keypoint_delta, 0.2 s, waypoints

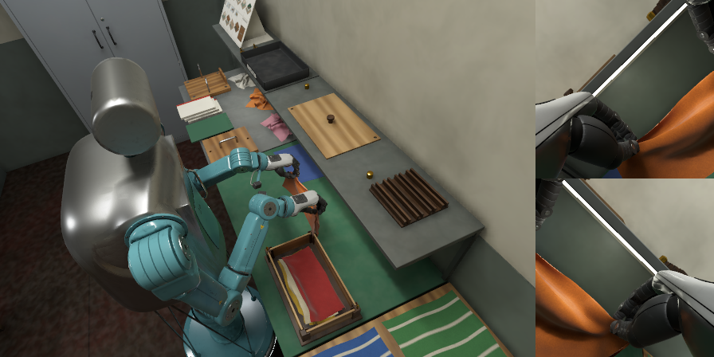R 56 842 617, 35 93 13, 86 -38 34, 0, tips 18 44 123, 21 58 126, 4 54 124. L -9 841 785, 35 93 14, -86 38 -33, 0, tips 20 -45 122, 21 -59 127, 5 -55 126. Base. Camera 1064, -9 73 68, 99 12 0

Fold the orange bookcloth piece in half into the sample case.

R500500498500500501500500501t500503498i500494498m500499499 L500499498500501501500501501t500497499i500505499m500501500 B484448501
